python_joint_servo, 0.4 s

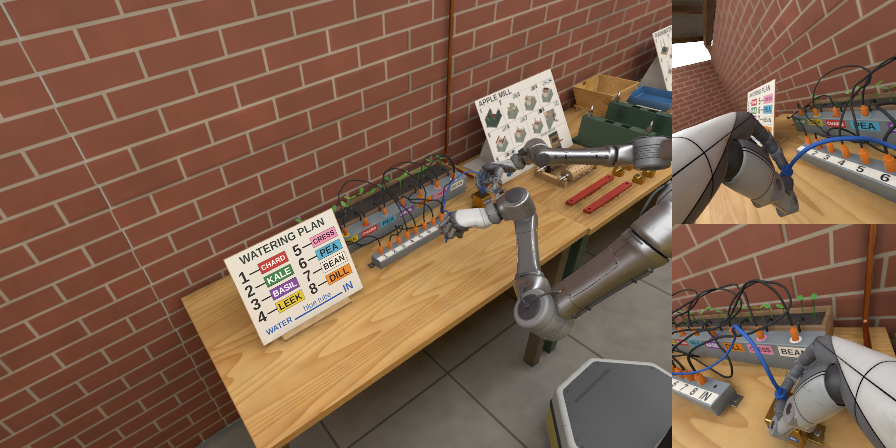R joints 46 24 -47 75 59 -37 52, 757 18 69, -12 72 -68, 99 12 -4, 2, tips 18 38 121, 19 63 124, 7 49 67, -11 47 60. L joints 18 35 -36 113 -25 -103 99, 608 357 126, 42 22 -88, -40 -83 -40, 2, tips 18 -38 122, 20 -63 124, 7 -49 67, -11 -47 60. Torso joints 763. Base. Camera -126 1153 1003, 70 -39 -60, -56 -82 -12
right.servo_j([0.807, 0.415, -0.829, 1.308, 1.022, -0.637, 0.902])
right.gripper.move(0.002)
right.move_thumb(0.018, 0.038, 0.121)
right.move_index(0.019, 0.063, 0.124)
right.move_middle(0.007, 0.049, 0.067)
right.move_ring(-0.011, 0.047, 0.060)
left.servo_j([0.318, 0.607, -0.627, 1.968, -0.431, -1.795, 1.732])
left.gripper.move(0.002)
left.move_thumb(0.018, -0.038, 0.122)
left.move_index(0.020, -0.063, 0.124)
left.move_middle(0.007, -0.049, 0.067)
left.move_ring(-0.011, -0.047, 0.060)
torso.move(0.763)
base.move(0.000, 0.000, 0.000)

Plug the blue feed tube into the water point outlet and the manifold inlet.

right.servo_j([0.805, 0.411, -0.831, 1.297, 1.026, -0.631, 0.893])
right.gripper.move(0.000)
right.move_thumb(0.021, 0.048, 0.118)
right.move_index(0.020, 0.054, 0.120)
right.move_middle(0.007, 0.049, 0.068)
left.servo_j([0.319, 0.606, -0.627, 1.966, -0.430, -1.794, 1.732])
left.gripper.move(0.000)
left.move_thumb(0.022, -0.048, 0.118)
left.move_index(0.021, -0.054, 0.120)
left.move_ring(-0.011, -0.046, 0.060)
